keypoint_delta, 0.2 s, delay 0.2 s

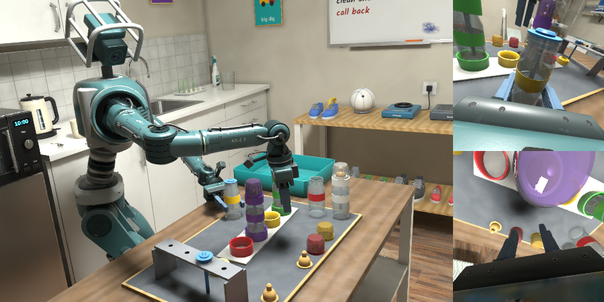R 127 489 1071, 9 100 0, -3 0 100, 43. L -22 565 1253, 44 20 -88, -89 -2 -45, 51. Base. Camera 1421, -2 29 96, 100 8 0

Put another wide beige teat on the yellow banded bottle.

R520532411481499491533500482 L500501500505499502497499497 B500500500
